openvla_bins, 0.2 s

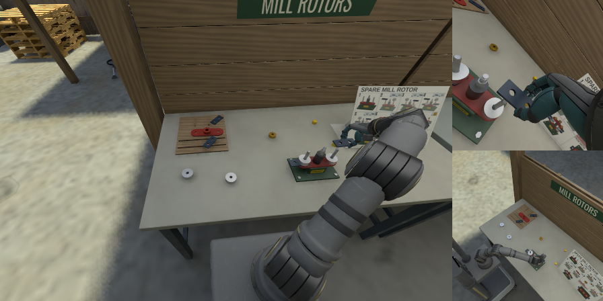R 488 -36 696, -1 66 75, -11 -75 65, 29, tips 13 18 105, 19 59 105, 4 60 105. Base. Head -6 49. Camera 669, 0 -66 -75

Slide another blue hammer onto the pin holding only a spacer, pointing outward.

130 135 134 127 127 128 44 128 128 128 128 128 128 128 128 128 128 128 128 128 128
